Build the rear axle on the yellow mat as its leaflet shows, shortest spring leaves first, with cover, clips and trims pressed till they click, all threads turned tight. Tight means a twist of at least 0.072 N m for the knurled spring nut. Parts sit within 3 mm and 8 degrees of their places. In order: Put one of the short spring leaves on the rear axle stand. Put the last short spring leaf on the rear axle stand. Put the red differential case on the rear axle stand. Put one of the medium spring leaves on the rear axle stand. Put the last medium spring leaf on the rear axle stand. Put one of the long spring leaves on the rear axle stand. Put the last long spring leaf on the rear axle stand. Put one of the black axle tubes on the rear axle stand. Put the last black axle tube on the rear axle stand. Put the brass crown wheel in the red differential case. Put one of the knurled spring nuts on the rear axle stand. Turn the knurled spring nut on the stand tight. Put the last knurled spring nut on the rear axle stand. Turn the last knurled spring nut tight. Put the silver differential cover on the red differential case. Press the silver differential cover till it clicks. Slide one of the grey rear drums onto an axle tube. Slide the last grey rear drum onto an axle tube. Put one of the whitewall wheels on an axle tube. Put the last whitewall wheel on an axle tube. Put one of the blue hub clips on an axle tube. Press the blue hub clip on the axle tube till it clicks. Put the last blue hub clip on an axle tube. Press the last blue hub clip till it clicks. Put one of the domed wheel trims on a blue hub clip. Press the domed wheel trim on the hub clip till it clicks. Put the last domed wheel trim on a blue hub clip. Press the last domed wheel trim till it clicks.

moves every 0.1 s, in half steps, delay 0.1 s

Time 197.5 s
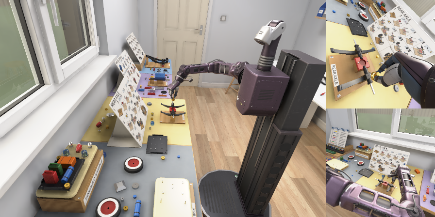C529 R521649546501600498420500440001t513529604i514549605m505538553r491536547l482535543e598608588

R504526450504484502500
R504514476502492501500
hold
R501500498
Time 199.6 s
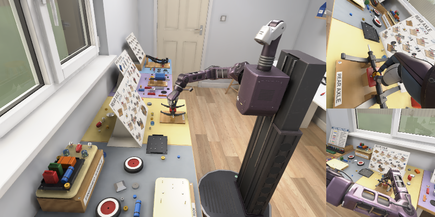C529 R521659536499600500428499431001t514529605i513549605m506538553r491536547l482535543e595614584

hold
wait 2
Rt500508497i501491497
Rt500504499i500496499
R503500497t500499500i500501500
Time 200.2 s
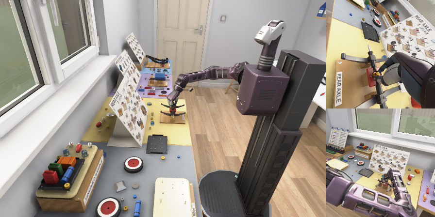C529 R521659536499600500428499431001t514529605i513549605m506538553r491536547l482535543e595614584

Rt500497500i500502500
R501500498t501496500i500504500
hold
Rt500497500
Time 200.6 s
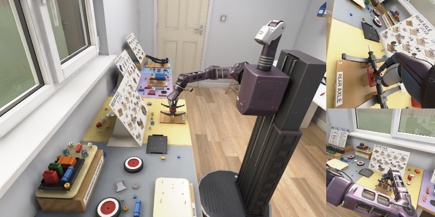C529 R521659536499600500428499431005t514527604i513552605m506538553r491536547l482535543e595614585

hold
Ri499501500
R501486498
R501468498
R497452501m500500502r500500501l500499501
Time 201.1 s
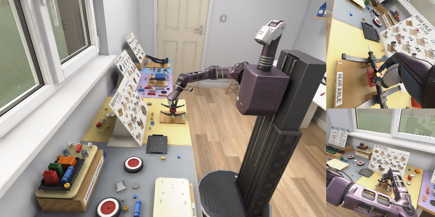C529 R521657536499600500428499431008t514525604i513554605m506538553r491536547l482535543e595613585

R491444507t499500500m500499506r500500503l500498504
R489450511m500499504r500499503l500499503
R489462511i500499500m500498504r500498506l501499505
R492478508m500499503
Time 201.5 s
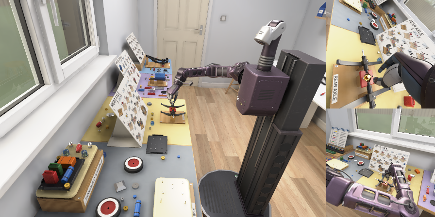C529 R519647538499600500428499431008t513525604i513554606m506537557r491536550l482533546e593610585

Rm500499503r500500503l501500503
R498498499r500500502
Rm500500502l500500501
R501500498
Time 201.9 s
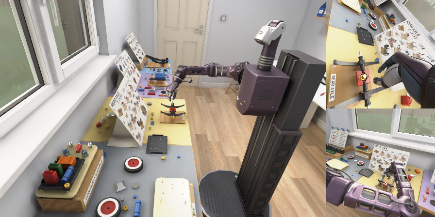C529 R518645539499600500428499431007t513525604i513554606m506535560r492534554l482533549e593610585

Rt499498500i500503500m500500502
Rt499490502i501513502m499502514
Rt499477501i503524501m498516533
Rt500470499i506529499m497537540
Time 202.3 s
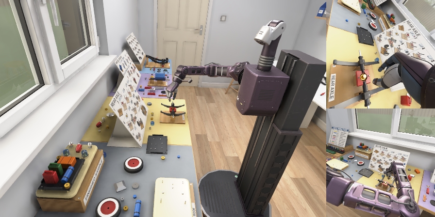C529 R518645538499600500428499431024t512515606i514566607m505537577r492534555l482533550e593610585

Rt501474497i506523497m500547529
Rm502536511
Rm502523501
hold
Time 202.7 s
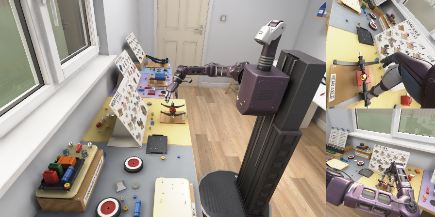C529 R518645539499600500428499431081t513490603i519589604m505584605r492534555l482533550e593610585

Rt500502501i501498501m500497500
R489496491490500498500t500511501i500488501m500487500
R469492481476502495500
R447490461463506491500t500511501i500489500m500488500
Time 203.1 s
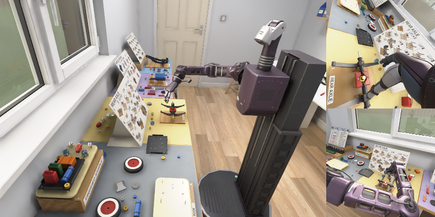C529 R515644537501600492428495431068t513497605i519578606m505577605r492534555l482533550e590611584

R429490441451508486500i500490499m500488500
R423494419451512482500t500506499i500489500m500488500
R428502401461516480500t500508499i500489500m500493500
R441510387474518479500t500509499i500495500m500495500
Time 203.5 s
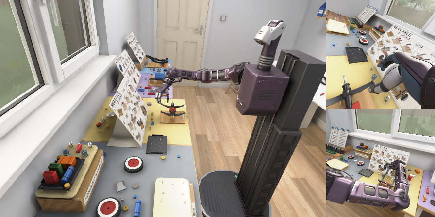C529 R500643520511591460421484441046t513506605i520566605m505564605r492534555l482533550e575620571

R452516381488518478500t500510500i500495500m500497500
R462522376498518480500t500502500
R471524376507516483500i500499500
R479528372514514486500t500501500i500499500m500499500
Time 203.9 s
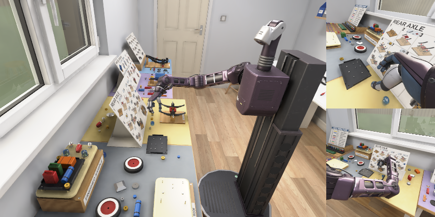C529 R492648495520587455413495452036t513513605i520562605m505561605r492534555l482533550e562623556

R484528370522514489500t500507499i500497499m500497499r500500499e446492415
R492530371526510495500t500505500i500499500m501500500r500500501e452490411
R501532371527506503500t500504500i500498500m500499500r500499500e460492403
R512534371530498512500t499500500i500501500m500501500r500500501e471496403
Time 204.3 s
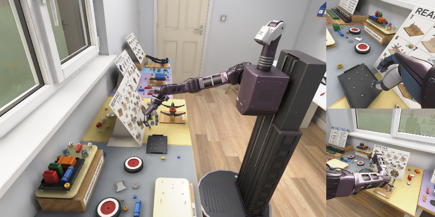C529 R490655468522592468410507458030t513518604i520560605m506560605r492534555l482533550e551621536

R525534376530488521500m500501500
R538530392530478527500
R549524412529470529500
R549516440522470524500
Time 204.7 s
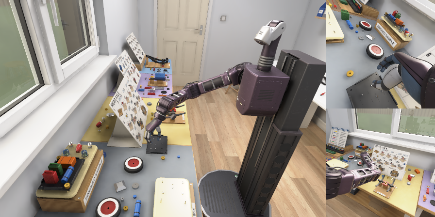C529 R496661446508599491416502446031t512517604i520561605m505561605r492534556l482533550e549622520

R541510463517476518500
R525506480511484511500
hold
hold
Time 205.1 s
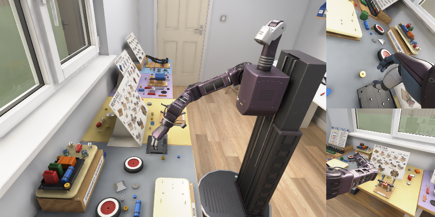C529 R501663441500600500423500436031t512517604i520561605m505561605r492534556l482533550e549622517

hold
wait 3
R502498501
hold
hold
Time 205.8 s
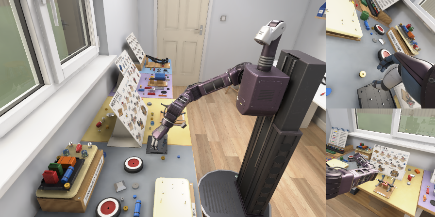C529 R501663441500600500423500436031t512517604i520561605m505561605r492534556l482533550e549622517

R512518486
R524538473
R525546471
R517544481
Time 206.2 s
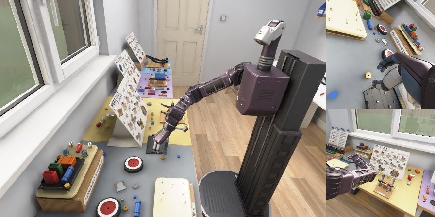C529 R505669437500600500423500436031t512517604i520561605m505561605r492534556l482533550e551626514

R509542489
R504536495
R503522499
hold
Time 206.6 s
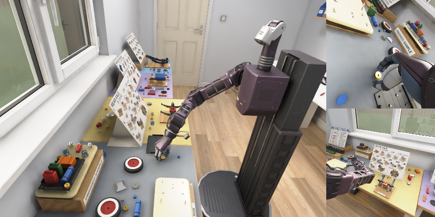C529 R506676436500600500423500436031t512517604i520561605m505561605r492534556l482533550e553629512

hold
Rt501505500i500495500m500495500
Rt501502500i500498500m500499500
Rt501506499m500498499r500500499
Rt501510498i500497499m500496499r500500497l500500498
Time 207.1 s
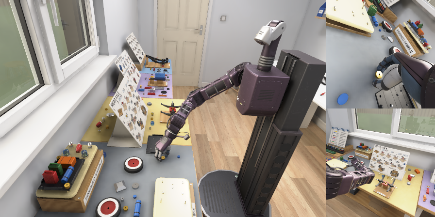C529 R506676436500600500423500436026t513520604i520558605m505559605r492534556l482533550e553629512

Rt501512498i500496499m500495499l501500498
hold
Rt500506499i500496500m500496499r500500498l501500498
Rm499495499r500500498
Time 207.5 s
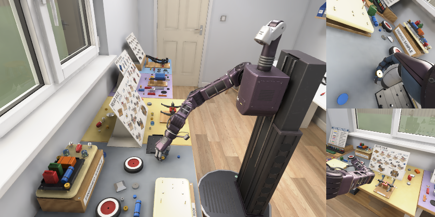C529 R506676436500600500423500436015t514528603i520556604m506556604r492534553l483533548e553629512

Rt500506499i499496500r500500498l500500498
Rt500507498i499496499m500495499r500500498l500500498
Rt500508498i499495499m500495499r500500498
Rr500500498l500500498
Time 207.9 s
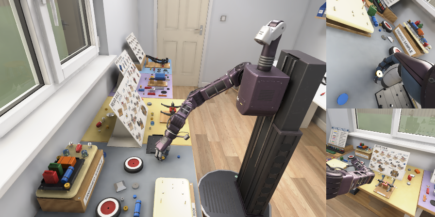C529 R506676436500600500423500436014t514528603i519554605m505555605r492534550l482533545e553629512

Rr500501498l500501498
Rt500509497m500495498
R500494500
R500488500
R500482500r500501499l500501500e490486502
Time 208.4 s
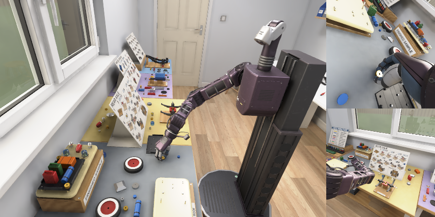C529 R505676436500600500423500436014t513528604i519554605m505554605r492535548l482534543e553629512

R503478499
R503472499
R501468498
R500466500
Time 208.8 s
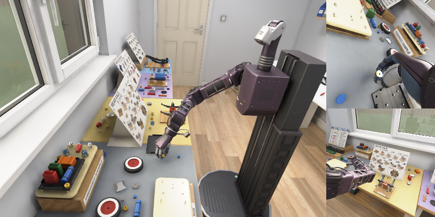C529 R506671436500600500423500436014t513528603i519554605m505554605r492536547l482535543e551626513

R501466498
R503476499
R503490499501500498500
hold
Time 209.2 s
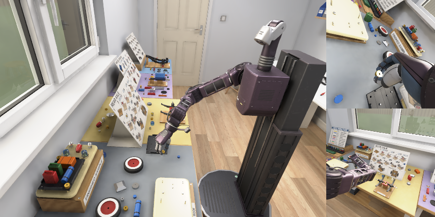C529 R506665436500600500423500436014t513528603i519554605m505554605r492536547l482535543e550624514

hold
R502496512500490511500
R501492529498480521500
R504490549498468532500
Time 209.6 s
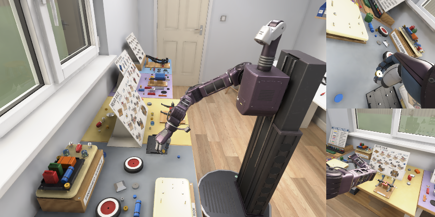C529 R505665438496600500426497433014t513528603i519554605m505554605r492536547l482535543e550624518

R506486565501460539500
R508484579506456544500
R508480590510452543500e518472613
R513478600516450539500e519448616
